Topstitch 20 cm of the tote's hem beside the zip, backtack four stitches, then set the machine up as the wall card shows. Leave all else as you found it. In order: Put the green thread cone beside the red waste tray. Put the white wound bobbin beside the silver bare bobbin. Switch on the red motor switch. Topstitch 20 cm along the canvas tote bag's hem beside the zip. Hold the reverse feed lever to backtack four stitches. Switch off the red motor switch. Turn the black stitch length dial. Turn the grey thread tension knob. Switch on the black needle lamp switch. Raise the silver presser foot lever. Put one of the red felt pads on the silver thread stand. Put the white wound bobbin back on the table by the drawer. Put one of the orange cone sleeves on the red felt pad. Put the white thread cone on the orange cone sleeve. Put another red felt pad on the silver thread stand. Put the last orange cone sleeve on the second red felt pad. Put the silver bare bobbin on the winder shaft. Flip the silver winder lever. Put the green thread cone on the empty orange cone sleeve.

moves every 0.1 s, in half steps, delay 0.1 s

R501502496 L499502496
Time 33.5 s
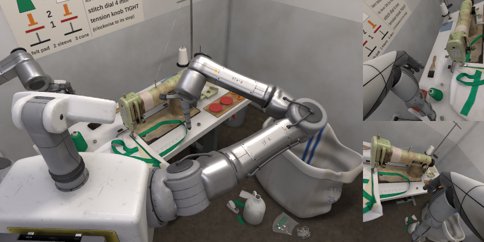C541 R499667447500600500506500600104t509490633i525612635m507613635r489613631e578630390 L379667469500600500494500400104t509510633i525388635m506387635r489387631e299629403

hold
L501500498r499511501
R499500498 Lr499545493
Li501500500r500563468
Lr501555443
Lr502526449
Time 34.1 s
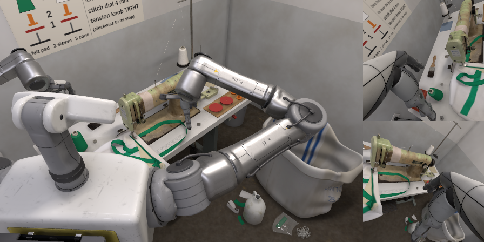C541 R499667447500600500506500600104t509490633i525612635m507613635r489613631e578631389 L379667469500600500494500400104t509510633i525388635m506387635r487417630e299629403

hold
hold
R501500502504500501500 L496506501t500498501i500501500r500499498
R503494534522496511500 L482542520505500497500t501494501i500504501m500504500
R503488568539494522500 L465580540508500494500t501491501i500508501m500507500
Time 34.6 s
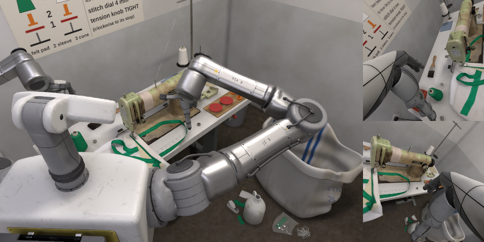C541 R499667448500600500506500600104t509490633i525612635m507613635r489613631e578631389 L379667469500600500494500400104t509510633i526388635m506387635r489457572e299630403

R507484581547492526500 L458600550510500495500t502490500i500510500m500510500
R508484579551490525500 L458604552511500497500t501493500i500511500m500511500
R512486564551484523500 L458606550511498499500i500508499m500510500
R519488543549478518500 L461606547510496501500t500498499i500503500m500505500
R522492519545472515500 L463608541510494501500i500502500m500503500
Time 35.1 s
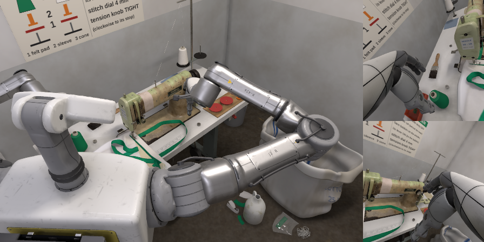C541 R499663469478590538500461592104t509490633i525612635m506613635r489613631e584638377 L368692483503600507494507400080t511498634i526402636m506401635r489456572e296641397

R522500496542464514500 L467608534510492503500t501496500i500501500
R525512466535458515500 L475600520508494502500
R526522433527454514500 L488582507506496502500t500501500i500499500
R534524404516456517500 L496548501t500497500i500503500m500503500r500500499
R547518389506462523500 Lt500499500i500501500m500501500
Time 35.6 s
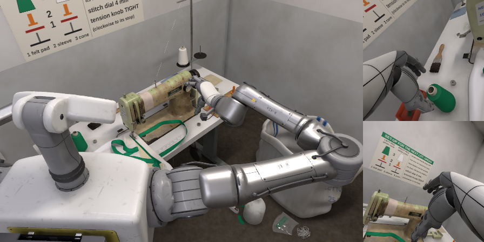C541 R503663468455571554481434572104t509490633i525612635m506613635r489613631e590632355 L361717491501599513498513401074t511494634i526405635m506404635r489456572e297655397

R557504383499472531500 L499502496502500501500t500497500m500501500
R564488388494484536500 Lt500500499i500499500m500499500
R579468409493500538500
R589450432497514539500 L501502498t500501500
R595440453499526537500
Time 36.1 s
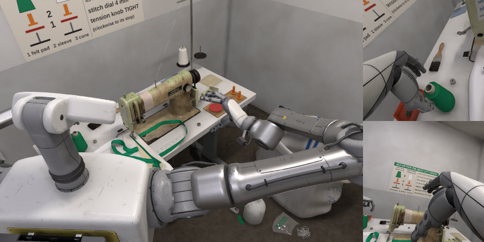C541 R520660439427552544486425565104t509490633i525612635m506613635r489613631e586605335 L361720492500599514499514401072t511493634i526405635m506405635r489456571e298656397

R601438469503534534500
R605440477506540529500
R606444479508544523500
R608444482509546519500
R601450484509544517500
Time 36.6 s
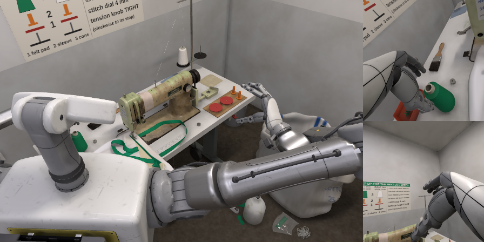C541 R548642432434530569528425560104t509490633i525612635m506613635r489613631e576587324 L361721492500599514499514401073t511494634i526405635m506405635r489456571e298656397

R564468489507528512500
hold
R502500499
hold
hold
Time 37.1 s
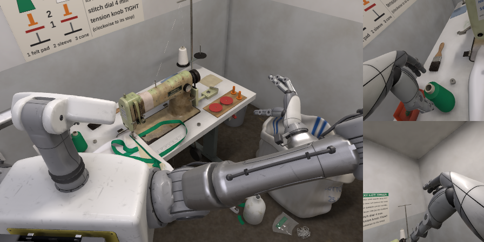C541 R562635431447522582545426549104t509490633i525612635m506613635r489613631e572582321 L361721492500599514499514401073t511494634i526405635m506405635r489456571e298656397

hold
R500500494 L497500495
R500502494
R498502493 L499500496
hold
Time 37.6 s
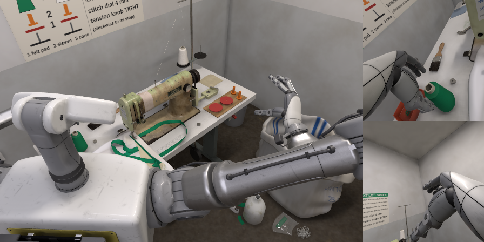C541 R562635430447522582546426549104t509490633i525612635m506613635r489613631e572582320 L361721491500599514499514401073t511494634i526405635m506405635r489456571e298656397

hold
hold
L498526499
L499550502
L500556500
L499550498
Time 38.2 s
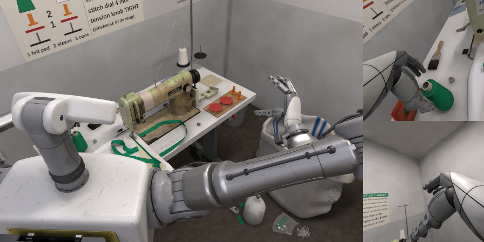C541 R562635430447522582546426549104t509490633i525612635m506613635r489613631e572582320 L361726492500599514499514401073t511494634i526405635m506405635r489456571e299659397

L499538496
L499524498
hold
L501504496
hold
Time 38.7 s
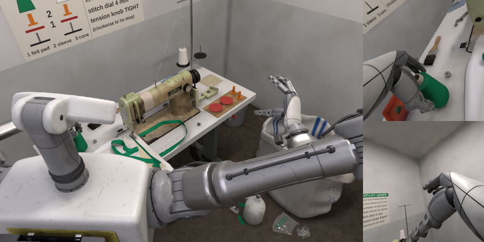C541 R562635430447522582546426549104t509490633i525612635m506613635r489613631e572582320 L361734492500599514499514401073t511494634i526405635m506405635r489456571e300663397

Lt500497500i500504500m500503500
L499502498t501494500i500507500m500507500
Lt502491500i500510500m500510500
Lt502489500i500511500m500511500
Lt502490500i500505500m500505500
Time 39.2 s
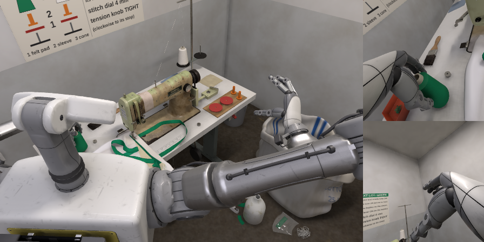C541 R562635430447522582546426549104t509490633i525612635m506613635r489613631e572582320 L361734492500599514499514401061t512489634i526412635m506411635r489456571e300663397

Lt500497500i500505500m500505500
Lt500497500i500502500m500501500
Lt500492499i499505499m500504499r500500498
Lt501486498i499507499m500506498r500500497
Lt500487498
Lt501485498i499509499m500508498r500500497
Lt501485498r500500497
Lt501485498
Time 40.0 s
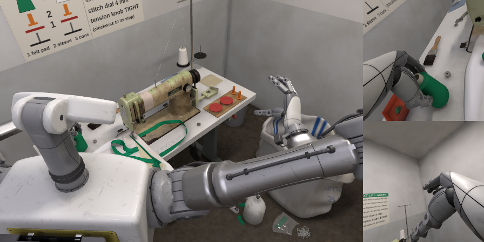C541 R562635430447522582546426549104t509490633i525612635m506613635r489613631e572582320 L361734492500599514499514401049t513483634i526417635m506417635r489456567e300663397

Lt501485498r500499497
Lt501485498r500499497
Lt501485498
Lt500485498r500499497
L501502498t500485498
Lt500485498r500499498
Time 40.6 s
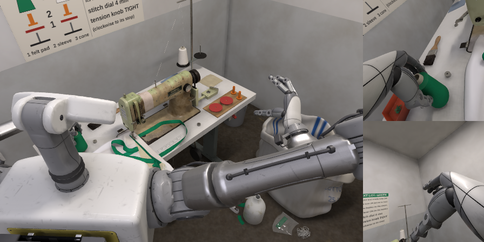C541 R562635430447522582546426549104t509490633i525612635m506613635r489613631e572582320 L361734492500599514499514401049t513483634i526417635m506418635r489455562e300663397

Lt500485498r500499499
Lt500485498
Lt500485498
L497498497t500485498
L488476492499500502500t500485498
L472454483499500504500t500485498
L437446465501500504500t500485498
L404452449499500504500t500485498
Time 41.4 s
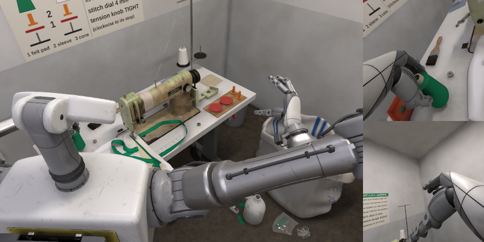C541 R562635430447522582546426549104t509490633i525612635m506613635r489613631e572582320 L358729491499599513499513401049t513483634i526418635m506418635r489453560e298659396

L386472442500502500500t500485498
L390500443501502496500t500485498
L421540456499502496500t500485498
L459566476499502496500t500485498m500506499
R502504501 L486556490t500485498
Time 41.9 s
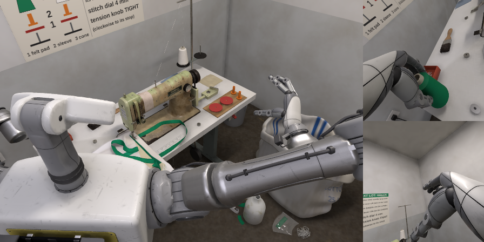C541 R562635430447521582546425549104t509490633i525612635m506613635r489613631e572582320 L333726478499599514497514401049t513483634i526418635m506418635r489453560e287644378

L497532495t500488498i500506499m500505499
Lt500496500i500502500m500502500
Lt500501500i500499500m500500499
L499502496m500499500
Lt500501500i500499500
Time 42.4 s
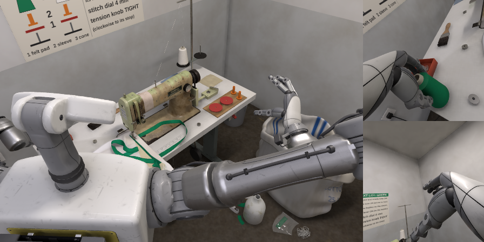C541 R562635430447522582546426549104t509490633i525612635m506613635r489613631e572582320 L331734477500599514496514401051t513484634i526417636m506418635r489453560e287647377

Li500499500m500499500
Lt500503500i500497500m500497500
Lt499506500i499492500m500493500r500501503
Lm500492500r500501506
Lt500503500i500495500
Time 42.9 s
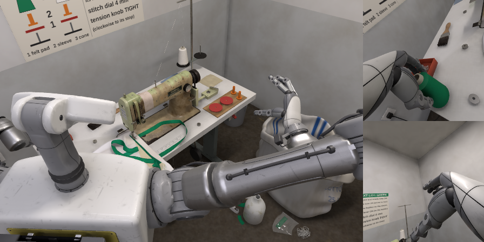C541 R562635430447522582546426549104t509490633i525612635m506613635r489613631e572582320 L331734477500599514497514401056t512487634i526414636m506415635r489453560e287648377

Lr500501506
Lr500501505
Lr500502504
Lr500501503
hold
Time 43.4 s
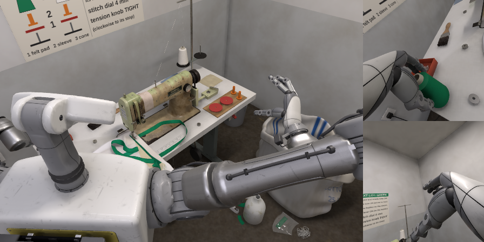C541 R562635430447522582546426549104t509490633i525612635m506613635r489613631e572582320 L331734477500599514497514401067t512491634i526408636m506408635r489456570e287648377

hold
L501450496
L501408496
L501430496
L501476496
hold
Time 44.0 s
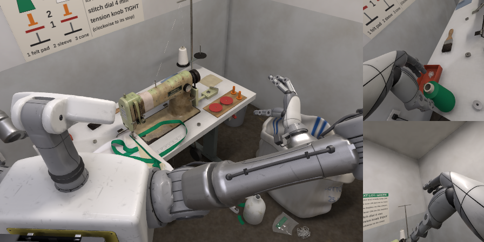C541 R562635430447521582546426549104t509490633i525612635m506613635r489613631e572582320 L331722477500599514497514401067t512491634i526408636m506408635r489456571e286639376

hold
hold
hold
hold
L501500496
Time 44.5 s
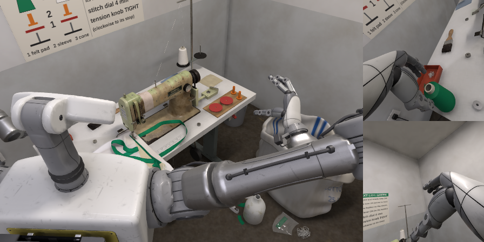C541 R562635430447522582546426549104t509490633i525612635m506613635r489613631e572582320 L331721477500599514497514401067t512491634i526408636m506408635r489456571e286639376

hold
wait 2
Lt500502500i499497500m500506499
Lt499508501i496490501m499523489
Lt498514500i494487501m499538470
Lt497516499i493484499m500536454
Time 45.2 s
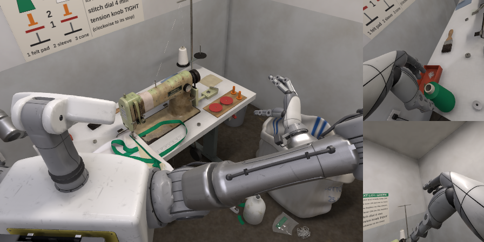C541 R562635430447522582546426549104t509490633i525612635m506613635r489613631e572582320 L331721477500599514497514401068t511496635i523401636m506423629r489456571e286639376

Lt498512498i494490497m501522462
Li498495498m501508476
Li498497499m501502490
Lm500500495
L509500498t501496501i499500500
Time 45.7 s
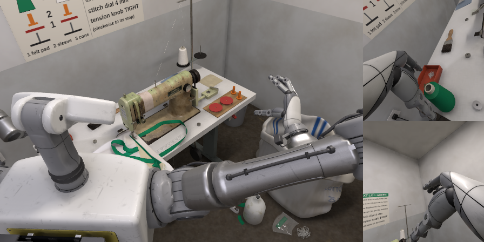C541 R562635430447522582546426549104t509490633i525612635m506613635r489613631e572582320 L331721477500599514497514401072t509510633i517392636m507453582r489456571e286639376

L550498515496504501500t501493501i499505501
L592498533491506504500t502490501i500509501
L613508548490508505500t502490500i500510500
L614522558491508504500t501490500i500510500
L606534564491510502500t502490497i500510497
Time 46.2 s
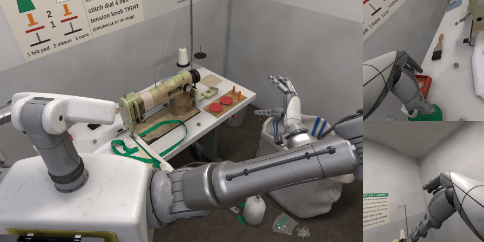C541 R562635430448522582546426549104t509490633i525612635m506613635r489613631e572582320 L347722483499600508492508401058t510500634i516398636m506453581r489456571e291647388

L597546566494510500500t502490494i500510494
L586560563494510498500t502490491i500510491
L575574557496510499500t502490491i500509491
L549582537499508498500t502490494i500510494
L523576515501504498500t502491497i501510497
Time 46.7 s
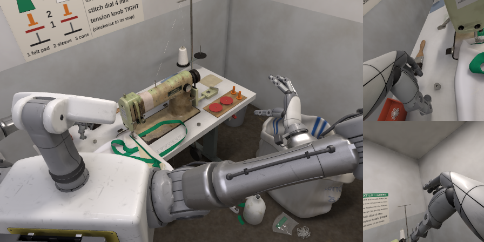C541 R562635430448522582546426549104t509490633i525612635m506613635r489613631e572582320 L375738502499600500482500402031t514482624i516417625m506453581r489456571e311664411

L504548501i500503499
L497518497i501502499
Lt500497500i500502500
Lt498506503i500504499m500500499r500500499
Lt499506500i500501500r501500500
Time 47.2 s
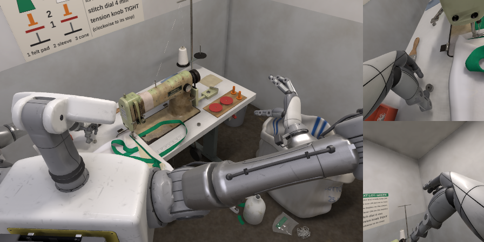C541 R562635430447522582546426549104t509490633i525612635m506613635r489613631e572582320 L376746503500600500481500402020t516475622i517423623m506453581r489456571e316670413

Lt500502499i500501500
L497500497t500499498m500500501
L497500497t501496499
hold
Lt500496499i500504499m500500499r499500499
Lt500499500i500501500m500500499r499500500
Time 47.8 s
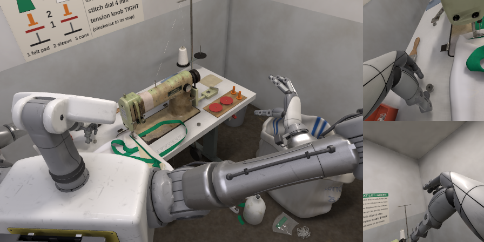C541 R562635430447522582546426549104t509490633i525612635m506613635r489613631e572582320 L376746503500600500481500402021t515476622i517425624m507453580r490456571e316669413

Lt500499500i500501500m501500500
L499510498t500498500i500498500m500500501
L500526500i500499500
L500534500e529532508
L501528498
L499520496
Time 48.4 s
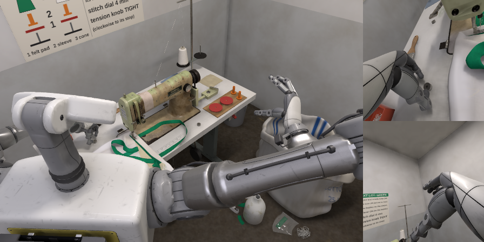C541 R562635430447522582546426549104t509490633i525612635m506613635r489613631e572582320 L376750504500600500481500402018t516473622i518426623m507453580r489456571e318672413

L501518496
L499514496
L499508496
hold
hold
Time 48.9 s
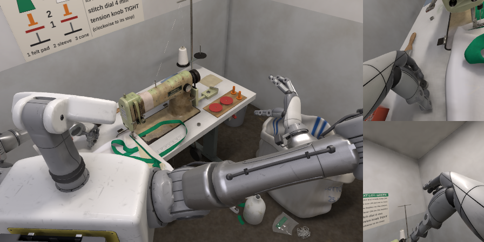C541 R562635430447522582546426549104t509490633i525612635m506613635r489613631e572582320 L376755504500600500481500402017t516473622i518426623m507453580r489456571e319675413

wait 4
Lt500497500i500503500
Lt501494500i501506500
Lt501491500i501509500
Lt500499500i500502500
Lt500497499i500503499m500500498r500500499
Lt500496499i500504499m500500496r500500497
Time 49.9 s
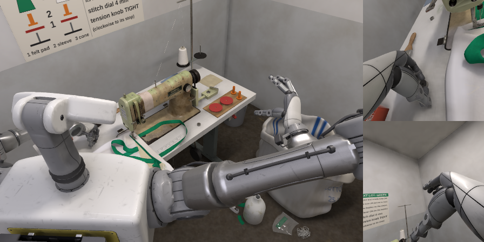C541 R562635430447522582546426549104t509490633i525612635m506613635r489613631e572582320 L376755504500600500481500402009t517467622i518432623m507453580r489456571e319675413

hold
Lt500496499m500500497r500500497
Lt500496499i501504499m500500497r500500497
Lm500500497r500500497
Lt500496499m500500497r500499497
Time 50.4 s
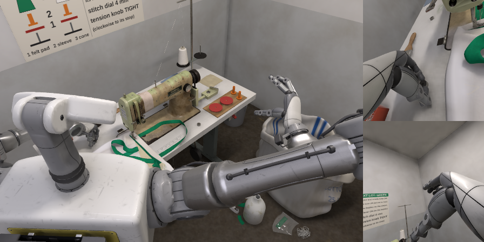C541 R562635430447522582546426549104t509490633i525612635m506613635r489613631e572582320 L376755504500600500481500402007t517466622i518433623m507453575r489456567e319675413

L497486489m500500497r500499497
L494464477501502498500
L484450449502504494500t500497500i500503499m500499498r500499498
L471448412503504490500t500498500i500502499m500499500r500499500
L465458385505504489500t500497500i500503499r500500501
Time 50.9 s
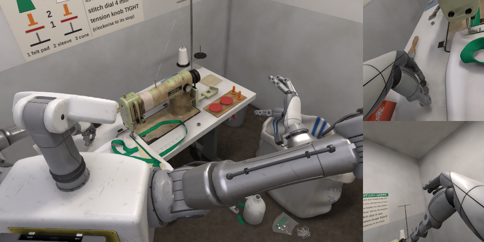C541 R562635431447522582546426549104t509490633i525612635m506613635r489613631e572582320 L374747497502600502480502402007t517466622i519433623m507453571r489455563e312671409

L462474374506506487500t500496499i500504499
L463488370503506488500t501495499
L463496370500504492500t501494498i501505498m500500499r500500499
L464506373496502499500
L466522375494496507500r500499498
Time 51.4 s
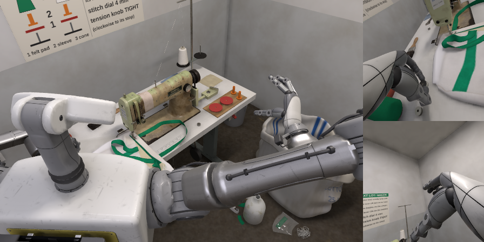C541 R562635430447521582546426549104t509490633i525612635m506613635r489613631e572582320 L364741464510599506476508403007t517466622i518433624m507452571r489455563e292660384

L473542400492492512500m500500499
L483566439491492516500
L492566471492494512500
L497544489
L499520496t500497499i500503499
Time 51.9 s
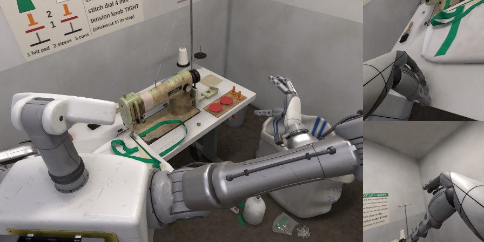C541 R562635430447522582546426549104t509490633i525612635m506613635r489613631e572582320 L359753446501600501481501402006t517466622i518433623m507452570r489454562e289663373

L501506496499500502500t500501500i500501500
L499502496i500499500
hold
Lt500501500i500499500
Li500499500
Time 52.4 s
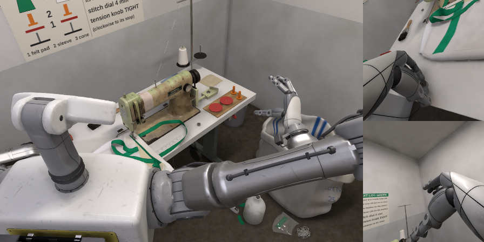C541 R562635430447522582546426549104t509490633i525612635m506613635r489613631e572582320 L359755445500600500481500402009t517467622i518432624m507452570r489454562e289665373

Lt499504500i499496500
Li499495500
Lt500502500i500497500
hold
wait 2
L501478498
